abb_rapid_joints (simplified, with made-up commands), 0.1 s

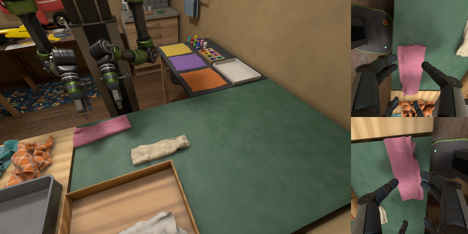R joints -28 -20 138 -19 -76 -157, 374 -115 123, 11 0 -99, -99 -4 -11, 46, tips 0 -32 145, 12 31 147, -12 31 146. L joints -45 -13 133 -32 -86 -139, 361 34 126, 10 0 -99, 99 7 10, 50, tips 0 34 145, 12 -33 146, -12 -33 147. Torso joints 613. Base. Camera 1021 118 600, -69 20 -70, 32 95 -4
T_ROB_R: MoveAbsJ [-28.2,-19.8,137.9,-19.5,-76.0,-156.6], v10, fine, tool0;
T_ROB_R: g_MoveTo 45.6;
T_ROB_R: Set_thumb [0.0,-31.9,145.2];
T_ROB_R: Set_index [11.5,30.7,146.8];
T_ROB_R: Set_middle [-11.5,30.8,146.3];
T_ROB_L: MoveAbsJ [-44.5,-13.2,133.3,-32.2,-86.2,-138.8], v10, fine, tool0;
T_ROB_L: g_MoveTo 50.2;
T_ROB_L: Set_thumb [0.0,34.3,145.4];
T_ROB_L: Set_index [11.5,-33.0,146.5];
T_ROB_L: Set_middle [-11.5,-32.8,146.8];
Set_torso [612.9];
Set_base [0.0,0.0,0.0];

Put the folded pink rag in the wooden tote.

T_ROB_R: MoveAbsJ [-29.0,-19.5,137.7,-20.1,-76.5,-156.2], v200, fine, tool0;
T_ROB_R: g_MoveTo 46.0;
T_ROB_R: Set_thumb [0.0,-32.0,145.2];
T_ROB_R: Set_index [11.5,31.6,146.2];
T_ROB_R: Set_middle [-11.5,30.9,146.4];
T_ROB_L: MoveAbsJ [-44.1,-13.6,133.6,-31.8,-85.9,-139.0], v200, fine, tool0;
T_ROB_L: g_MoveTo 50.5;
T_ROB_L: Set_index [11.5,-33.2,146.4];
T_ROB_L: Set_middle [-11.5,-32.8,146.9];
Set_base [-6.7,-26.6,0.0];
